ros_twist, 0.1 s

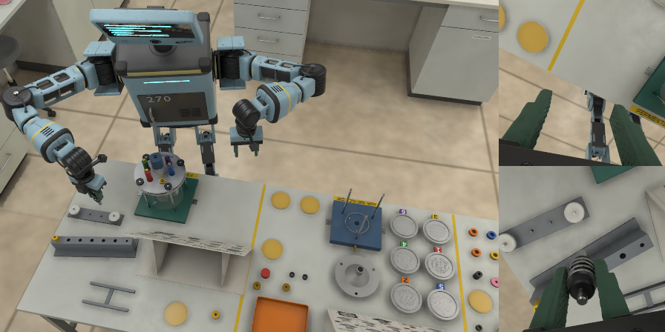R 474 -274 245, 1 0 -100, 42 91 0, 26. L 387 279 339, 0 0 -100, 1 -100 0, 60. Base. Camera 1319 226 1539, -59 4 -81, 7 100 0

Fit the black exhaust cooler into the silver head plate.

right_twist: {linear: {x: -0.131, y: 0.160, z: 0.122}, angular: {x: 0.02, y: 0.05, z: 0.45}}
right_gripper: {position: 0.000}
left_twist: {linear: {x: 0.000, y: 0.000, z: 0.000}, angular: {x: 0.00, y: 0.00, z: 0.00}}
left_gripper: {position: 0.060}
cmd_vel: {linear: {x: 0.000, y: 0.000}, angular: {z: 0.00}}
